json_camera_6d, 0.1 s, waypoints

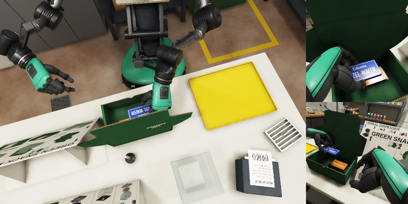R -290 -61 659, 64 28 71, 32 75 -58, 17, tips 15 24 124, 15 69 125, 7 43 74, -10 40 66, -21 39 59. L -29 34 679, -48 42 77, -26 -91 33, 29, tips 15 -16 124, 14 -76 126, 6 -45 62, -10 -43 56, -22 -41 51. Base. Camera 1635, -8 -33 -94
{"right": {"position": [-0.290, -0.061, 0.659], "rotation": [0.696, -0.602, -0.392, 0.320, 0.749, -0.580], "gripper": 0.017, "thumb": [0.015, 0.024, 0.124], "index": [0.015, 0.069, 0.125], "middle": [0.007, 0.043, 0.074], "ring": [-0.010, 0.040, 0.066], "little": [-0.021, 0.039, 0.059]}, "left": {"position": [-0.029, 0.034, 0.679], "rotation": [-0.836, 0.041, -0.547, -0.260, -0.908, 0.329], "gripper": 0.029, "thumb": [0.015, -0.016, 0.124], "index": [0.014, -0.076, 0.126], "middle": [0.006, -0.045, 0.062], "ring": [-0.010, -0.043, 0.056], "little": [-0.022, -0.041, 0.051]}, "base": [0.000, 0.000, 0.000]}

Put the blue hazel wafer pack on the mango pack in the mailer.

{"right": {"position": [-0.289, -0.061, 0.659], "rotation": [0.696, -0.594, -0.404, 0.312, 0.756, -0.575], "gripper": 0.017, "thumb": [0.015, 0.024, 0.124], "index": [0.015, 0.070, 0.125], "middle": [0.006, 0.044, 0.074], "ring": [-0.010, 0.040, 0.066], "little": [-0.021, 0.040, 0.059]}, "left": {"position": [-0.076, 0.068, 0.720], "rotation": [-0.835, 0.039, -0.549, -0.260, -0.907, 0.331], "gripper": 0.014, "thumb": [0.016, -0.031, 0.122], "index": [0.016, -0.061, 0.123], "middle": [0.006, -0.045, 0.062], "ring": [-0.010, -0.043, 0.056], "little": [-0.021, -0.041, 0.052]}, "base": [0.001, 0.000, 0.000]}
